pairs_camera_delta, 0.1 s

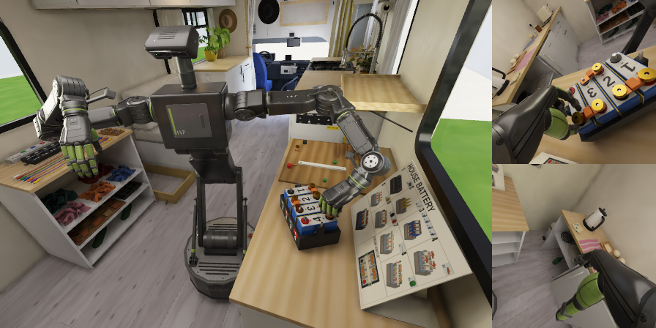R -455 -8 680, 6 83 56, 32 51 -79, 96, tips 15 -12 123, 21 106 124, 4 106 125, -13 107 122, -28 104 102. L 293 168 775, 6 83 56, 98 -14 10, 9, tips 3 -30 125, 27 -63 125, 7 -44 70, -10 -42 61, -21 -40 57. Base. Camera 726, -7 -83 -56

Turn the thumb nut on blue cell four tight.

R: position x=+0 y=+0 z=+0 rotation rx=-0.1 ry=+0.0 rz=+0.0 thumb thumb_x=+0 thumb_y=+0 thumb_z=+0 | L: position x=+0 y=+0 z=+0 grip=+6 thumb thumb_x=+12 thumb_y=+4 thumb_z=-1 index index_x=-12 index_y=-3 index_z=+0 middle middle_x=+0 middle_y=+0 middle_z=+0 ring ring_x=+0 ring_y=+0 ring_z=-1 little little_x=+0 little_y=+0 little_z=+0 | base forward=+0 left=+0 turn_left=+0.0
